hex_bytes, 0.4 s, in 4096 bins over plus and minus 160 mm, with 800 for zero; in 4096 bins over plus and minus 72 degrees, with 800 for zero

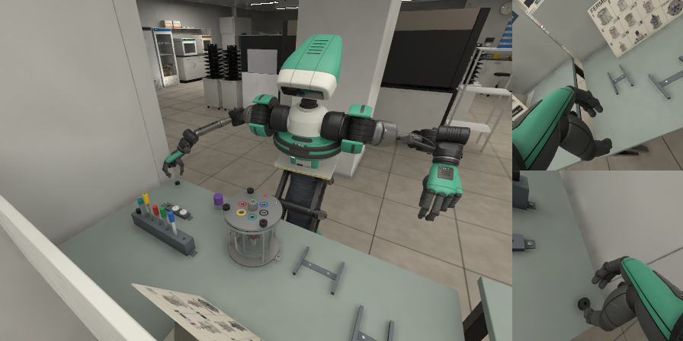R -431 629 1037, -2 100 0, -97 -2 -23, 42, tips 15 18 124, 24 75 125, 6 75 125, -10 40 66, -22 39 60. L 484 442 520, -1 100 0, 44 0 90, 46, tips 15 -16 124, 24 -77 125, 6 -77 125, -10 -40 66, -22 -39 60. Base. Camera 703, 0 51 86, 100 1 0

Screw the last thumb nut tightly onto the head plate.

8008008008008008009158008008008008008008008008008008008008008008008047FE7FF80080080085E8008008008008008008008008008008008008008008007FB8127F4
